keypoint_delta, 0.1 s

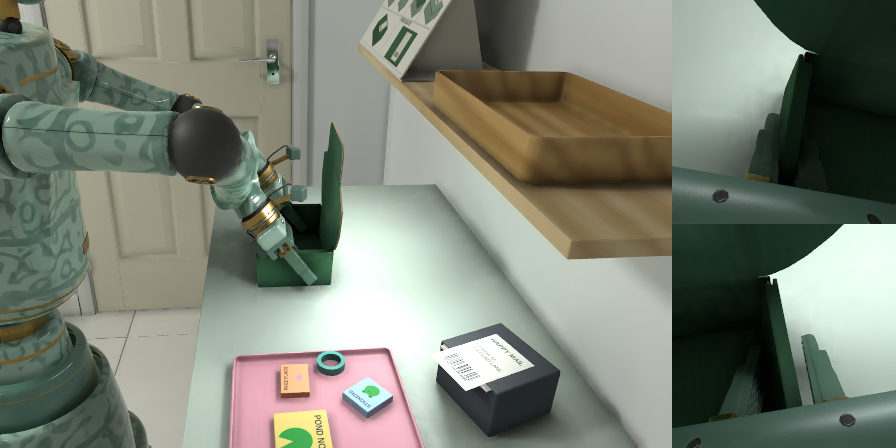R -33 538 903, 63 77 -8, 11 -19 -98, 32. L -59 540 1114, 60 80 8, 12 1 -99, 9. Base. Camera 1366, 1 43 90, 100 -3 0

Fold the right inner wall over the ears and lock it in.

R501520497502499491500499500 L499507500502498510505498492
